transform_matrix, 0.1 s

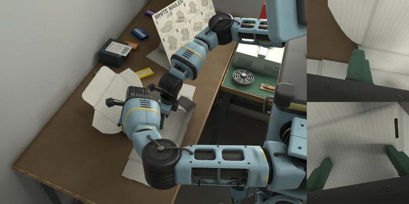R 454 -28 15, 6 0 -100, 2 -100 0, 100. L 560 127 83, 28 0 -96, 2 -100 0, 0. Base. Camera 212 701 1015, 24 -60 -76, -92 -39 1
right matrix: 0.998 0.020 0.063 0.454 0.020 -1.000 0.003 -0.028 0.063 -0.002 -0.998 0.015; gripper: 0.100
left matrix: 0.961 0.019 0.276 0.560 0.019 -1.000 0.002 0.127 0.276 0.004 -0.961 0.083; gripper: 0.000
base: 0.000 0.000 0.000

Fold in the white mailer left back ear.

right matrix: 0.998 0.016 0.067 0.454 0.015 -1.000 0.011 -0.029 0.068 -0.010 -0.998 0.003
left matrix: 0.952 0.019 0.306 0.529 0.018 -1.000 0.005 0.126 0.306 0.000 -0.952 0.085
